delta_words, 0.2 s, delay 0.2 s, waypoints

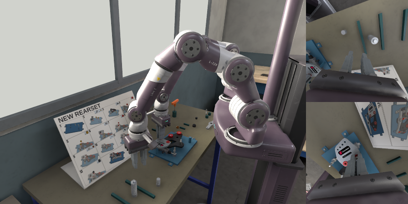R 39 546 846, 0 100 0, -54 0 84, 8. L -53 522 619, 0 100 0, -88 0 -48, 27. Base. Camera 623, 0 39 92, 100 0 0

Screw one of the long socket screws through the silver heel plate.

R away 1 tipaway 0 open 10 L right 0 B500500500
